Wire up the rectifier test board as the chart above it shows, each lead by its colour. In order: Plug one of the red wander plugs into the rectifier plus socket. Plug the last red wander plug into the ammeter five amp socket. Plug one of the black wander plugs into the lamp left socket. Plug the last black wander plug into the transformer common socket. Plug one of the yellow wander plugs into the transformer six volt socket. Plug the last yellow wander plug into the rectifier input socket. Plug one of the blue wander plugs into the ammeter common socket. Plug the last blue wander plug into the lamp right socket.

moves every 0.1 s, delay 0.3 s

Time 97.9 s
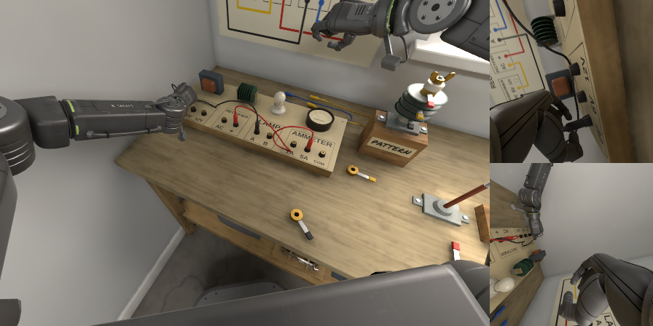C553 R546558374486580558413462531009t515524590i515555591m505537562r492534555l482533550e614536282 L446607390443548567429510431014t513479590i514442592m505463556r492465549l482467546e411551295

R512528518475525510500 L507440468492501494500e483449483
R511528517476527509500e483495519 L502433468488502491500l500500501e481444477
R511529517478528507500e483497519 L497430469486502490500r500500502l500500501e482442471
R511530517479530507500e483502520 L494429471485502489500l500500501e484444467
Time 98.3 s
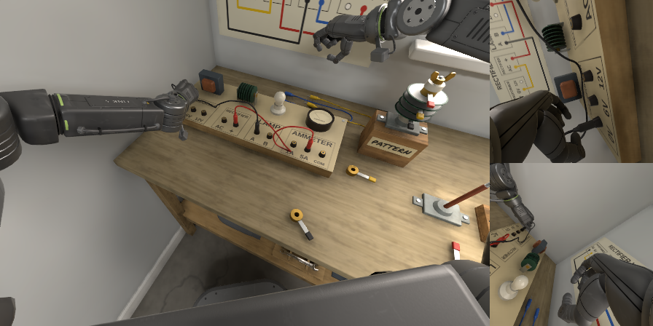C553 R551568380484593533430466563010t515523591i514555592m505537562r492534555l482533550e610533287 L450598384444550566428510431014t514479591i514442592m505463561r492466553l482467547e407541292

R511530517481531506500e484505519 L492428472485502489500l500500501e487447465
R511530516483533506500e484507519 L490427473485502488500r500500501l501500502e489453464
R511531515485534506500 L489427473485502488500
R511531514487535506500e484508517 L488427474485502488500
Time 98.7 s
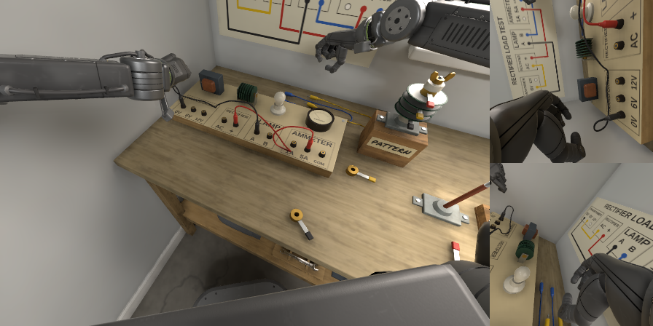C553 R555578385482598513458480589010t515523591i514555592m505537562r492534555l482533550e605534293 L449576374451565558428508431014t514479591i514443592m505463562r492466555l482467548e401523282

R510530513489535507500 L487427474485503488500
R509530512490535507500 L487427474485503488500
R509530511492536508500e485513516 L486428474486503490500
R509531510493536509500 L487432475489503491500
